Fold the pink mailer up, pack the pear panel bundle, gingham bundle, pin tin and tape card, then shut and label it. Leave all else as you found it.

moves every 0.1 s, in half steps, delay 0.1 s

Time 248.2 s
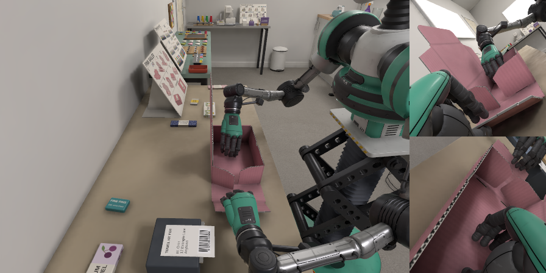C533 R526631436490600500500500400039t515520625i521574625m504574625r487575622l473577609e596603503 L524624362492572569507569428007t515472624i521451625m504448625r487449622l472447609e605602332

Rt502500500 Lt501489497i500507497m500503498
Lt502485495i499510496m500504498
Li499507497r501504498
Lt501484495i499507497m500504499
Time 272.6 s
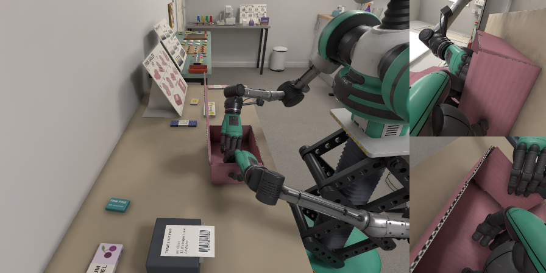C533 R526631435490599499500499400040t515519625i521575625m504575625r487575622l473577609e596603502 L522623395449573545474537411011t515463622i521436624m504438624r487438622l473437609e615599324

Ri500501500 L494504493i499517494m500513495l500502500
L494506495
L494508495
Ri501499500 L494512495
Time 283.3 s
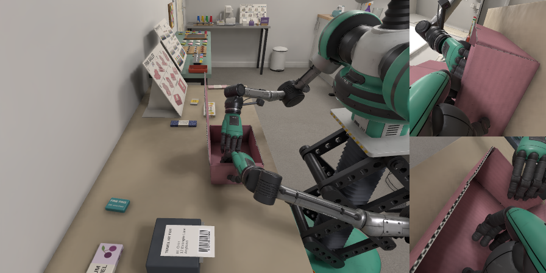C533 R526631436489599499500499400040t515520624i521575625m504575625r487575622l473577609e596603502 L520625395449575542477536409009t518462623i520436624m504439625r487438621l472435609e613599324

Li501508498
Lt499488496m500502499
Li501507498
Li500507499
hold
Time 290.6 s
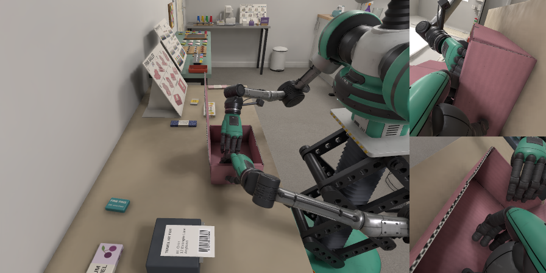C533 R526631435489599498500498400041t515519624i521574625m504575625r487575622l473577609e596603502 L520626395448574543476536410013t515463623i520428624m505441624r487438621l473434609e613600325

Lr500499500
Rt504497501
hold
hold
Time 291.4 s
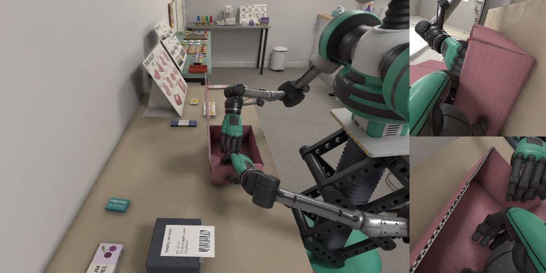C533 R526631435489599499500498400040t515519624i521574626m504575625r487575622l473577609e596603502 L520626395448574543476537410014t515463623i520428624m505441624r487438621l473434609e613600325

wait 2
Rt505497501
Ri500500501
R498524504t505498501 Lt502490497i500505500m500501500l500501500
R500506504 L498524499t501496499i500502500
R499482506500500496500t506498501 L501516498t500501500i500499500m500499500r500499500l500499500
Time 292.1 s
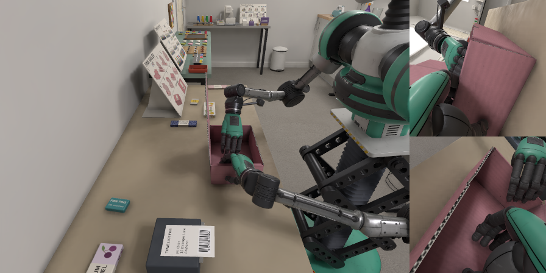C533 R527631435489599499500499400040t515520624i521574625m504575625r487575622l473577609e596603502 L520626395449574544476537410014t514463623i520427624m505440624r487438621l472434610e613600325

R498456508 L504510497t500501500m500499500r500498500l500499500
R500436509497500501500t499500500 L505502498t500502500i500499500m500498500r500497500l500498500
R505426513495498506500t496501499 L505500498t500502500i500498500m500497500r500497500l500497500
R506418516491498509500t496502499 L504502500t500508500i501494500m500492500r500493500l500492500
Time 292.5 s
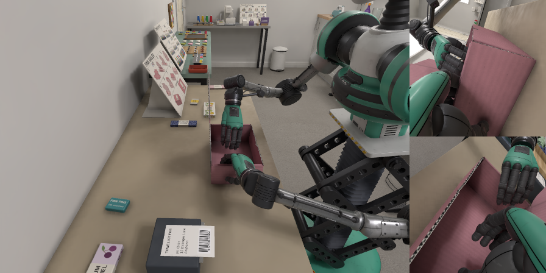C533 R527621438490599498500498400042t519518625i521574626m504575625r487575622l473577609e594601504 L520626395449574544475537410018t514465623i520425624m504439624r487436621l473432610e614600325

R506416516489498508500t497501499 Lt501516501i501490501m500489501r500490500l500491500
R506422516489498508500 L501500503500500500500t501513501i502489501m500490501
R504452511 L498488504495496491500i501491501
R503484504 L498472504488492483500i501497500
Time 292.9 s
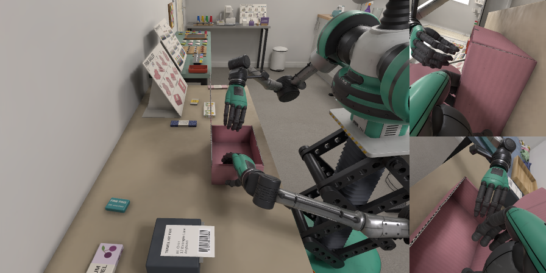C533 R528603441483598491502491400040t515519624i521574626m504575625r487575622l473577609e593599508 L521625395450575543477536410045t515479624i521413625m504427625r487426621l473423610e614599324

R500500500 L500448504479490479500t500501500i500503500
L503428504474488479500i500506500
L505418504474488481500i499506500
L505422503475488482500i500506500
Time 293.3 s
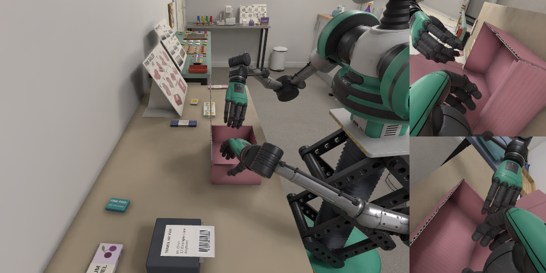C533 R528603441483598491502491400040t515519624i521574626m504575625r487575622l473577609e593598508 L521614395458586528487525404044t515480624i521416625m504426625r487425621l473423610e608594319

L504450502484490488500i500505500
Li500505500
Li500504500
Li500504500
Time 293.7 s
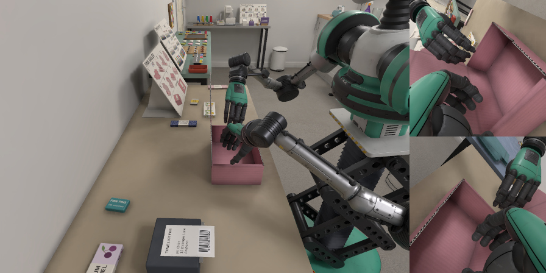C533 R528603441483598491502491400040t515519624i521574626m504575625r487575622l473577609e593598508 L522605395463591517494516401041t515480624i521423625m504426625r487425621l473423610e600589317

R500500500
hold
L502500501
R502500501 L504500502
hold
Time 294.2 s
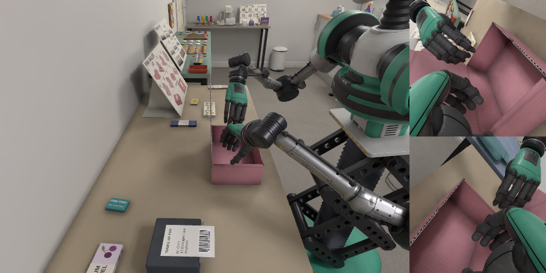C533 R528603441483598491502491400040t515519624i521574626m504575625r487575622l473577609e593598508 L522605395463591517494516401039t515480624i521426625m504426625r487425621l473423610e600589317

L503500499
hold
hold
R502500529499516497500t500496500i500504499m500504500r500504500l500504500e522506510 L516478466501500485500
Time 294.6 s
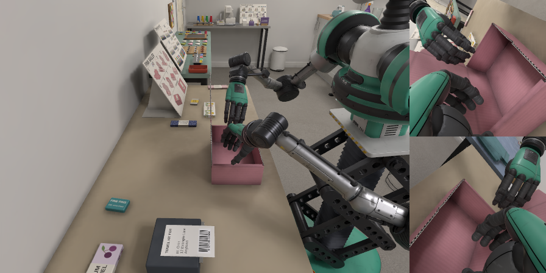C533 R528603441483598491502491400040t515519624i521574626m504575625r487575622l473577609e593598508 L522605395463591517494516401039t515480624i521426625m504426625r487425621l473423610e600589317

R503500559499530497500t500491500i500510499m500510500r500510500l500507500 L532456431500500471500
R504500571499534497500t500485500i500515500m500514500r500514500l500511500 L539444417500500467500
R504500571500534496500t500483500i500517500m500517500r500516500l500513498 L539446417501500465500
R504500571498536495500t500486500i500513500m500513500r500513499l500510498 L537448416501500465500
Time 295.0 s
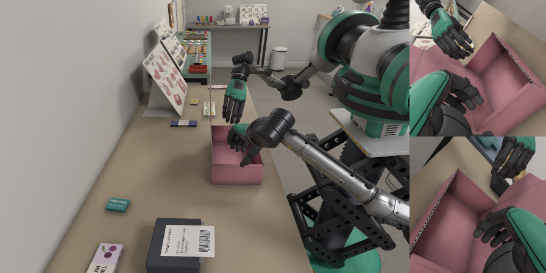C533 R529603451483598493485490402058t515511624i521584625m504584625r487584622l473585610e600599513 L528598383478596517497517401039t515480624i521426625m504426625r487425621l473423610e602582311

R503500570498536495500t500492500l500508497 L535452421500500467500
R503500570501534494500e542502520 L524470449499500478500
R503500570501534494500
R504502571500536496500
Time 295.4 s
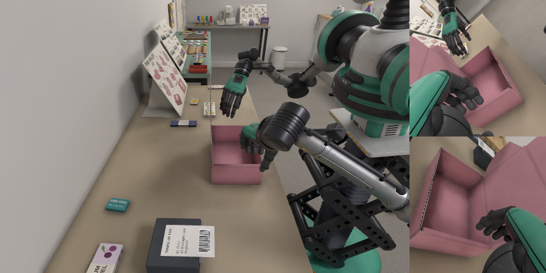C533 R530603466486599496459490409084t515497624i521596625m504596625r487597621l473595607e610599519 L536589368498598518500518402039t515480624i521426625m504426625r487425621l473423610e604575306

R503500570500536496500 L500498500
R501500569500534496500
R499500568500534496500
R491502566500536496500
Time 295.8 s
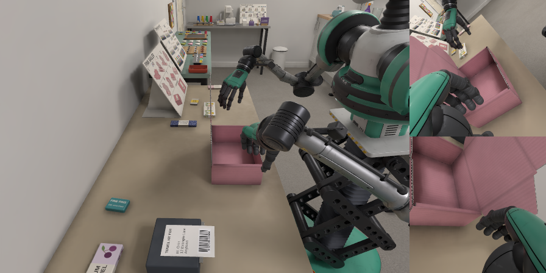C533 R530603481488599498437491423084t515497624i521596625m504596625r487597621l473596607e618599522 L536589368499598517501517402039t515480624i521426625m504426625r487425621l473423610e604575306

R483502565498536495500e507502499
R475502561499534493500e496502498
R470502559501534494500
R464502558502534496500
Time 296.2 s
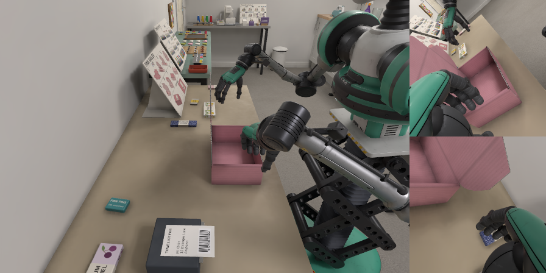C533 R527603495492600499418493443084t515497624i521596625m504596625r487597621l473596607e621599522 L536589368499598517501517402039t515480624i521426625m504426625r487425621l473423610e604575306

R458504557500536496500
R456504557500536496500
R455502554500534496500
R455502554499534497500
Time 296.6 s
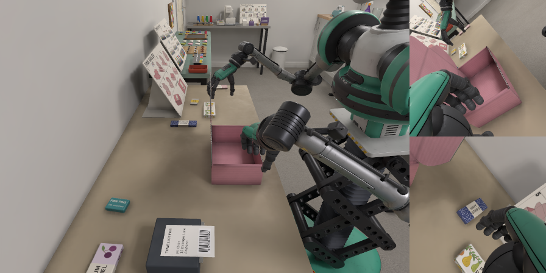C533 R519604508496600500406496466084t515497624i521596625m504596625r487597621l473596607e616597523 L536589368499598517501517402039t515480624i521426625m504426625r487425621l473423610e604575306

R455504554499534497500 L500500500
R457508553500534496500
R463516547502530496500
R475546530501520498500
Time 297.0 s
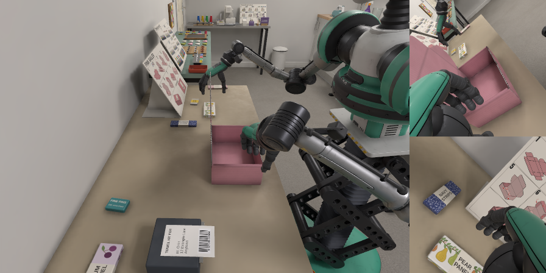C533 R510605520500600499400499491084t515497624i521596625m504596625r487597621l473596607e608595523 L536589368499598517501517402039t515480624i521426625m504426625r487425621l473423610e604575306

R487570514500510500500
R496554503
R500520500
R502502501502500501500
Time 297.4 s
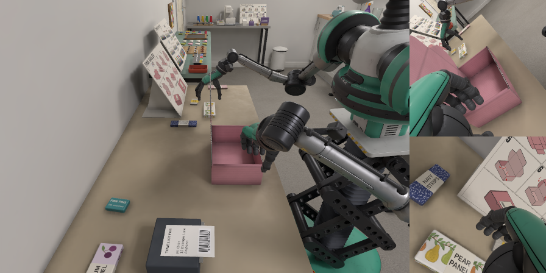C533 R506616524501600499400501501084t515497624i521597625m504596625r487597621l473596607e608597521 L536589368499598517501517402039t515480624i521426625m504426625r487425621l473423610e604575306

hold
R500502500
R500522500
R500544500
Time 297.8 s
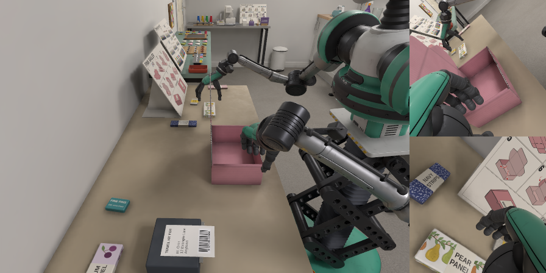C533 R506616524500600500400500501084t515497624i521597625m504596625r487597621l473596607e609597521 L536589368499598517501517402039t515480624i521426625m504426625r487425621l473423610e604575306

R500560500
R500562500
R500554500
R500538500
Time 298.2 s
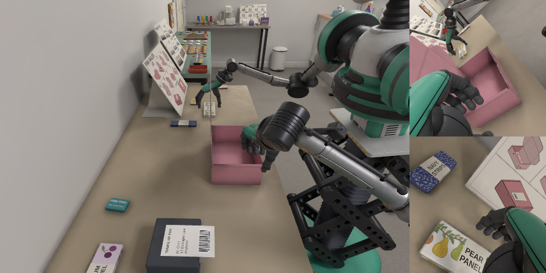C533 R506628524501600500400501501084t515497624i521597625m504596625r487597621l473596607e611599519 L536589368499598517501517402039t515480624i521426625m504426625r487425621l473423610e604575306

R500520500
hold
R503512499
hold
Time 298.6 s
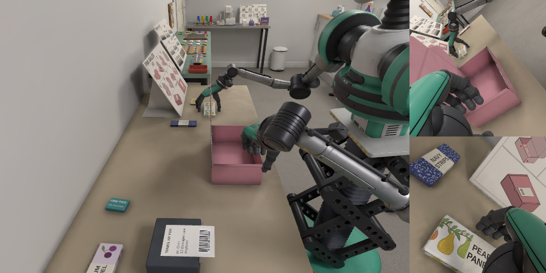C533 R506632524499600500400499501084t515497624i521597625m504596624r487597621l473596607e612600518 L536589368499598517501517402039t515480624i521426625m504426625r487425621l473423610e604575306

R503510499t500503500i500496500m500496501r500496500l500497501
R503506499t500506500i500494500m500494501r500494500l500495502
R502502501i500494500r500494500l500495502
Rt500506500i500494500r500494500l499494501
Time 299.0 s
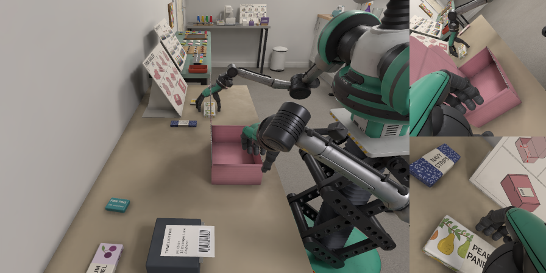C533 R506632524499600500400499501081t515499624i521593625m504596625r487594621l473591608e612600518 L536589368499598517501517402039t515480624i521426625m504426625r487425621l473423610e604575306

Rt500505500i500494500m500494500r500494500
Rt500505500i500494500r500494500
Rt500505500i500494500m500495500r500494500l500496500
Rt500505500i500494500m500495500r500495500l500496500
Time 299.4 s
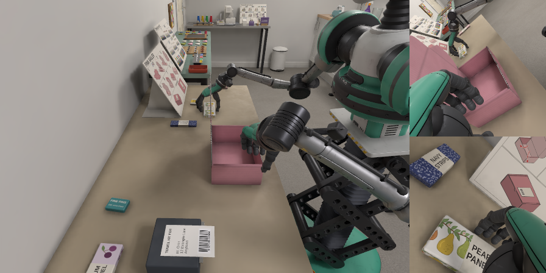C533 R506631524499600500400499501068t515505624i521586625m504591625r487586621l472585609e612600518 L536589368499598517501517402039t515480624i521426625m504426625r487425621l473423610e604575306

Rt500505500m500495500r500495500l500496500
Rt500505500i500495500m500495500r500495500l500496500
Rt500505500i500495500m500495500r500495500l500496500
Rt500500501i500495500m500495500r500500501l500496500
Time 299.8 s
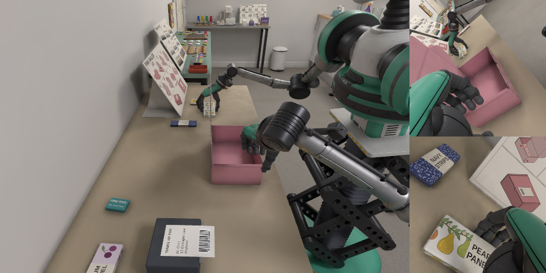C533 R506631524500600500400500501059t515510624i521582625m504586625r487580621l473580609e612600518 L536589368499598517501517402039t515480624i521426625m504426625r487425621l473423610e604575306

R503496499i500495500m500495500l500496500
R503460499i499500500m500496501l500496500
R500416500t500498499i500501500m500496500l500496500
R501396498t500498499m500496500l500496500
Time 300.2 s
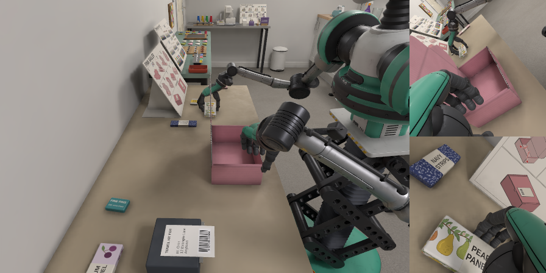C533 R506629524500600500400500501056t515508625i521579625m504580625r487580622l473575609e612600519 L536589368499598517501517402039t515480624i521426625m504426625r487425621l473423610e604575306

R507402490t500499500i500499500m500499500r500499499l500502500e477484511
R520422476t500508500i500496500
R532444460t501516499i500491499m500497499r500498499l500502500
R547468443t501519498i500490499m500495499r500498500
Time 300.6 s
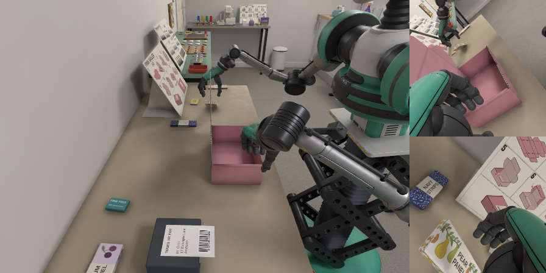C533 R508609522500600500400500501055t515508625i521579625m504578625r487579621l473575610e608596522 L536589368499598517501517402039t515480624i521426625m504426625r487425621l473423610e604575306

R557484430t500501500i500498500m500495500r500495500l500496500
R564496420t499500501i500497501m500496501
R564500415t499501501i500498501m500496501r500495500l500496500
R559500413t500504500i500496500m500495500r500495500l500495500
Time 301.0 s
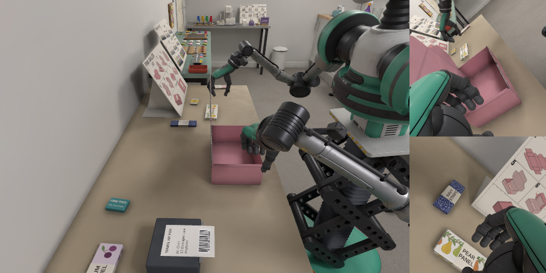C533 R519604507500600500400500501039t515519624i521573625m504573625r487575621l473572609e615600520 L536589368499598517501517402039t515480624i521426625m504426625r487425621l473423610e604575306

R549500410t500505500i500495500m500495500l500495500
R532502404t500505500i500495500m500495500r500496500l500495500
R518502400i500495500m500495500r500496500l500494500
R505500396t500505500i500495500m500495500r500496500l500494500
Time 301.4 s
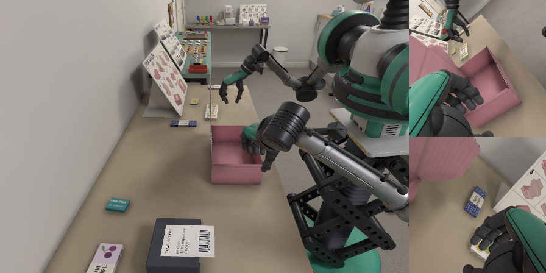C533 R530604488500600500400500501027t515524624i521567625m504567625r487570621l473567610e619603516 L536589368499598517501517402039t515480624i521426625m504426625r487425621l473423610e604575306

R497500395t500505500i500495500m500495500r500496500l500494500
R495500394t500505500i500495500m500495500r500496500l500494500
R495500394t500505500i500495500m500495500r500496500l500494500
R495500394t500505500i500495500m500495500r500496500l500494500
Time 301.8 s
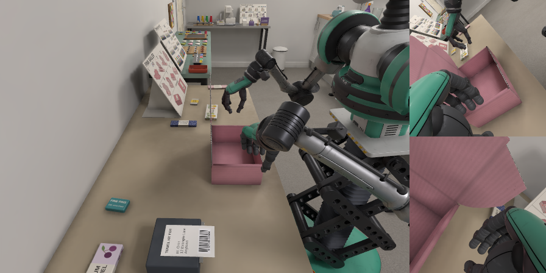C533 R529604466500600500400500501015t515530624i521560626m504560625r487565621l472559610e609606507 L536589368499598517501517402039t515480624i521426625m504426625r487425621l473423610e604575306

R495500394t500505500i500494500m500495500r500496500
R495498394t500505500i500494500m500495500r500496500
R495498394t500505500i500494500m500495500r500496500e453494440
R495500394t500505500m500496500r500496500e439478460
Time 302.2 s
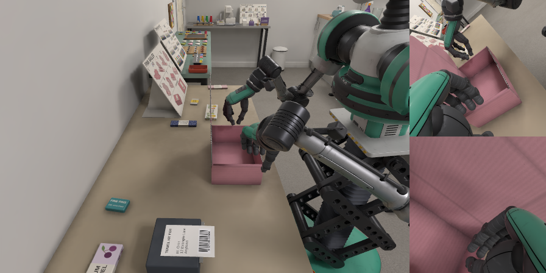C533 R528605443501600500400501501003t515536625i521554626m504554626r487560621l472553610e599607493 L536589368499599517501517401039t515480624i521426625m504426625r487425621l473423610e604575306

R495500403500502500500t500505500r500495500e435468474
R497500441t500505498i500497498m500498499r500493500e458476487
R500500480t501509497i499495498m500498499
Rt501509497i499495498m500498499
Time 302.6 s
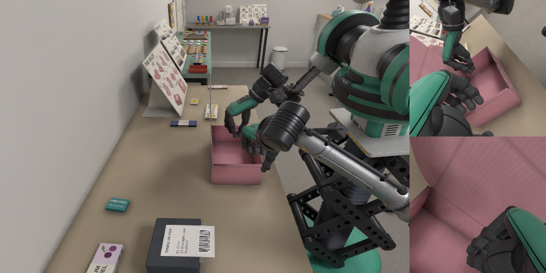C533 R527604423500600501400500502000t515540625i521551626m504550625r487554621l472553610e587601486 L536589368499598517501517402039t515480624i521426625m504426625r487425621l473423610e604575306

Rt500504499i500497499m500499500
hold
Ri500496499
R501500522t500499500i500501500m500504501r500504501l499503501
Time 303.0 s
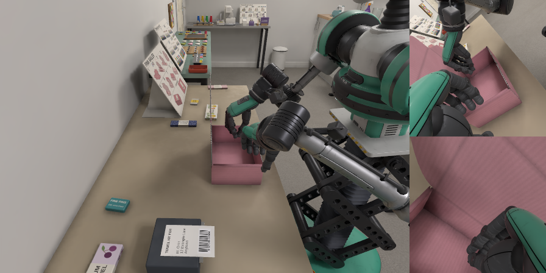C533 R527605423500600500400500502000t515542624i522551626m504550625r487551621l472553610e587601486 L536589368499598517501517402039t515480624i521426625m504426625r487425621l473423610e604575306

R503500563t500482503i500517503m499518503r499519503l497515503
R506498596t501467502i502539501m499536502r498538502l498535500
R506498605500502500500t501460500i500542500m501536500r500538500l500537496
R505498602t500471498i499530497m501524498r502525498l502524495
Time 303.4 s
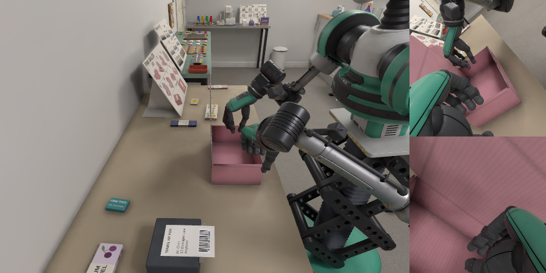C533 R528605435500600500400500502024t515527627i522564629m503567628r486569624l469569613e591602495 L536589368499598517501517402039t515480624i521426625m504426625r487425621l473423610e604575306

R505500602500502500500i499516497m501515498r502512498l503510496
R505500602500502500500i500510497r501505498l501507497
R507500603500502500500i500504498m500505499r500503499
R507498603500502500500
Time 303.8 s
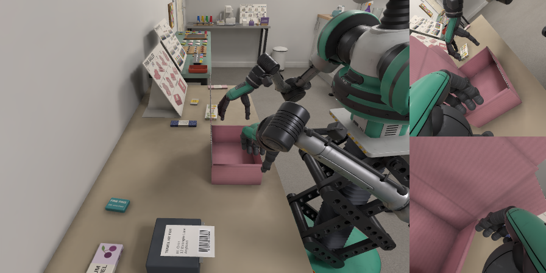C533 R529605457500600499400500503082t515498625i521596626m504595626r488595622l473592608e602601511 L536589368499598518501518402039t515480624i521426625m504426625r487425621l473423610e604575306

R505498602e556474564
R501500602501504498500
R497502600
R486504595
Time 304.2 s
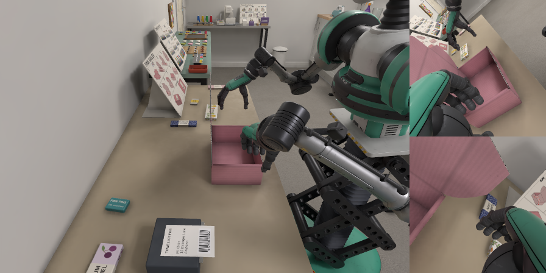C533 R530604479500600499400500505084t515497625i521596625m504596625r488597622l472596606e614596524 L536589368499598517501517402039t515480624i521426625m504426625r487425621l473423610e604575306

R473504589502502501500
R458508584
R443512579
R433512577500502500500
